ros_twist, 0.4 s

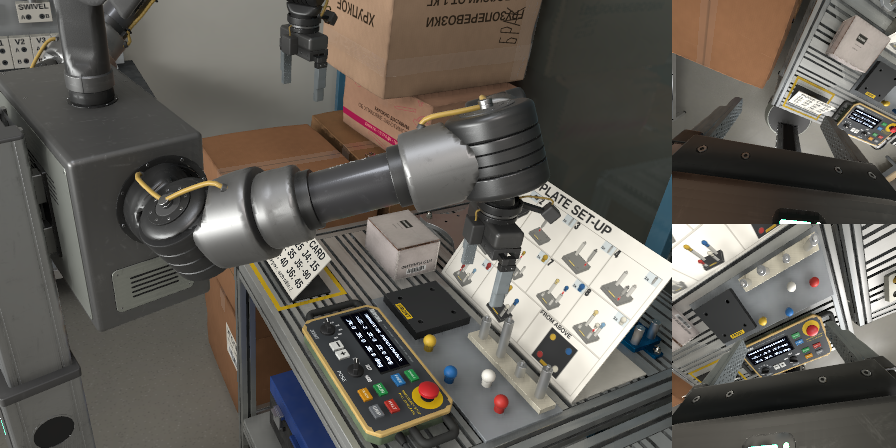R 529 -378 231, -2 -1 -100, -43 -90 2, 110. L 551 189 376, 0 0 -100, 0 -100 0, 110. Base. Camera -219 -889 862, 54 65 -53, 79 -61 6

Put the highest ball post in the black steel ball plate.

right_twist: {linear: {x: -0.009, y: -0.003, z: -0.034}, angular: {x: 0.02, y: -0.05, z: 0.48}}
right_gripper: {position: 0.110}
left_twist: {linear: {x: 0.000, y: 0.000, z: 0.000}, angular: {x: 0.00, y: 0.00, z: 0.00}}
left_gripper: {position: 0.110}
cmd_vel: {linear: {x: 0.000, y: 0.000}, angular: {z: 0.000}}
